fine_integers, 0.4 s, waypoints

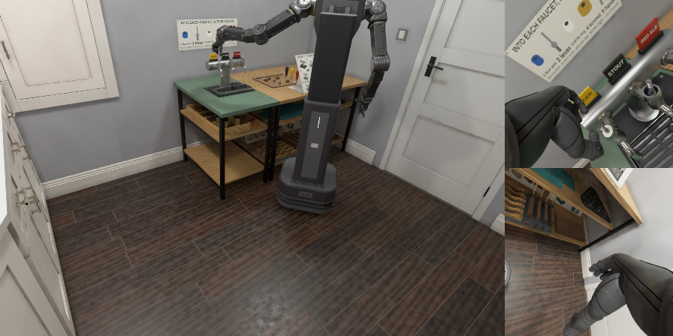R 163 -300 721, -7 -18 -98, 99 13 -10, 81, tips 13 -10 103, 18 89 104, 3 90 105, -10 90 102, -24 88 86. L 121 781 1033, 2 2 -100, -71 -70 -3, 19, tips 13 -18 91, 14 -62 92, 5 -37 62, -9 -34 55, -18 -33 50. Base. Camera -1979 40 1515, 82 17 -55, 24 -97 5
16288,-30044,72143,20099,23084,-2852,8060,1265,-1045,10327,1770,8905,10425,335,8966,10526,-1050,8997,10215,-2363,8790,8573,12110,78056,103320,-28778,12011,-148,1864,1340,-1790,9076,1398,-6158,9192,512,-3670,6202,-854,-3382,5531,-1827,-3272,4997,0,0,0

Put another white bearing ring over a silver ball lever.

16281,-30053,72140,20103,23089,-2847,8060,1252,-1034,10329,1776,8898,10428,330,8961,10529,-1056,8989,10218,-2367,8783,8577,23756,71367,105398,-25271,18327,-296,1926,1347,-1753,9092,1374,-6230,9181,514,-3667,6167,-858,-3373,5532,-1813,-3287,4931,12,-15,-1
